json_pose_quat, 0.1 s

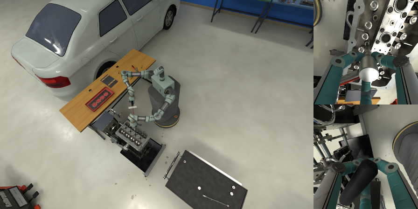R 470 -155 930, 24 1 -97, -86 47 -21, 4, tips 0 -10 146, 9 5 147, -9 5 146. L 655 199 983, 17 5 -99, 44 89 12, 15, tips 0 21 146, 12 -4 145, -11 -6 145. Base. Camera 682 889 2515, -25 -43 -87, -78 62 -9
{"right": {"position": [0.470, -0.155, 0.930], "rotation": [0.104, -0.511, 0.851, -0.059], "gripper": 0.004, "thumb": [0.000, -0.010, 0.146], "index": [0.009, 0.005, 0.147], "middle": [-0.009, 0.005, 0.146]}, "left": {"position": [0.655, 0.199, 0.983], "rotation": [0.075, 0.230, 0.969, 0.042], "gripper": 0.015, "thumb": [0.000, 0.021, 0.146], "index": [0.012, -0.004, 0.145], "middle": [-0.011, -0.006, 0.145]}, "base": [0.000, 0.000, 0.000]}

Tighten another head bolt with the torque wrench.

{"right": {"position": [0.528, -0.182, 0.941], "rotation": [0.107, -0.577, 0.807, -0.064], "gripper": 0.002, "thumb": [0.000, -0.008, 0.145], "index": [0.009, 0.005, 0.146], "middle": [-0.009, 0.002, 0.146]}, "left": {"position": [0.655, 0.198, 0.984], "rotation": [0.081, 0.157, 0.984, 0.038], "gripper": 0.026, "thumb": [0.001, -0.013, 0.123], "index": [-0.017, 0.021, 0.115], "middle": [0.016, 0.015, 0.119]}}
